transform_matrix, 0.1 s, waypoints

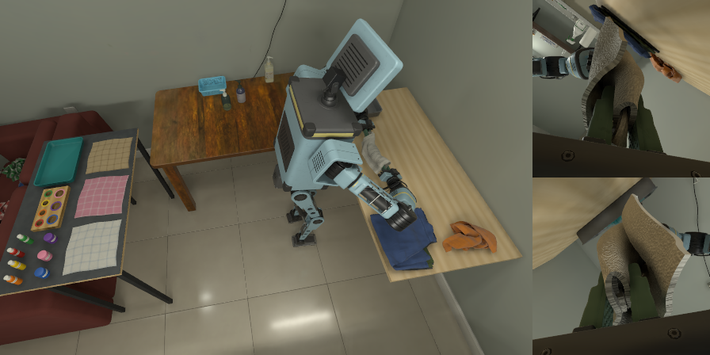R 391 -67 919, 1 99 -14, -92 6 39, 16. L 389 123 916, 1 -99 -14, 91 6 -41, 15. Base. Camera -349 -890 2207, 5 55 -83, 99 -15 -4
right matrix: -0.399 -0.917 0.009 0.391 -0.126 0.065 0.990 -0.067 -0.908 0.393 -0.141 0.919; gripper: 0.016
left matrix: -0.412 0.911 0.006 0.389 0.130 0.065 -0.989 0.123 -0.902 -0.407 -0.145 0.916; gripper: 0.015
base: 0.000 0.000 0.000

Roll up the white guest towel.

right matrix: -0.462 -0.887 0.013 0.390 -0.148 0.091 0.985 -0.069 -0.875 0.453 -0.173 0.913; gripper: 0.010
left matrix: -0.471 0.882 0.004 0.387 0.162 0.091 -0.983 0.124 -0.867 -0.462 -0.186 0.910; gripper: 0.010
